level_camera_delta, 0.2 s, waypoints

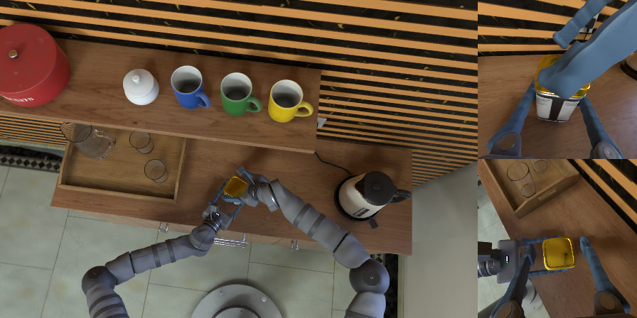R -3 1261 264, -47 83 30, 54 0 84, 98. L 3 1346 263, 50 36 79, 84 0 -54, 73. Camera 1405, 1 96 27, 100 -1 0

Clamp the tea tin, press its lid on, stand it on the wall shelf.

R501500501500500500460 L500500500500500500490
